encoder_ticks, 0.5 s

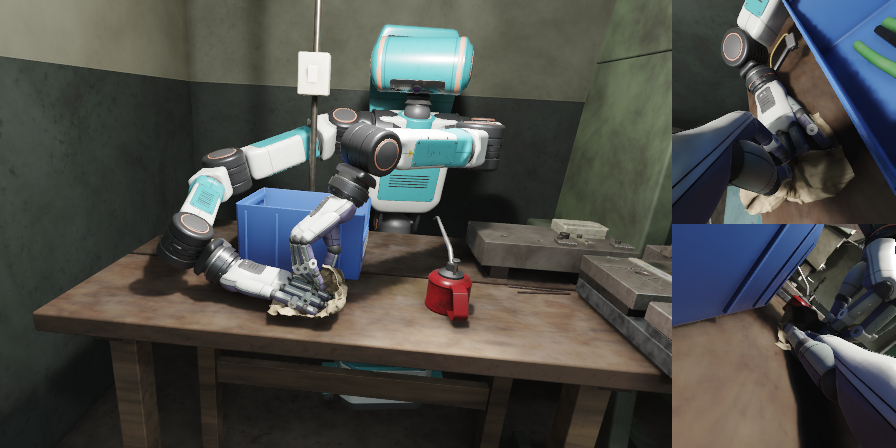R joints 72 60 -65 66 137 -72 -90, 603 -320 671, 8 37 -93, 20 90 38, 26, tips 56 104 74, 27 140 93, 5 150 97, -17 141 94, -39 120 81. L joints 105 -20 -89 38 97 -64 -32, 622 -267 764, 13 19 -97, -9 98 18, 0, tips 14 -47 121, 22 -56 121, 4 -55 122, -13 -52 119, -28 -54 107. Torso joints 170. Camera 1205 -301 1036, -95 9 -29, 7 100 5
2869,2726,1314,2793,3610,1234,1025,26,56,104,74,27,140,93,5,150,97,-17,141,94,-39,120,81,3248,1823,1031,2479,3147,1322,1681,0,14,-47,121,22,-56,121,4,-55,122,-13,-52,119,-28,-54,107,170

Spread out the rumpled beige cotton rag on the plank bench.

2877,2750,1323,2741,3584,1169,1009,8,56,104,74,25,134,99,4,135,111,-17,139,95,-40,120,82,3247,1820,1031,2474,3147,1321,1678,0,19,-72,107,20,-42,117,5,-50,119,-13,-52,119,-28,-53,107,169
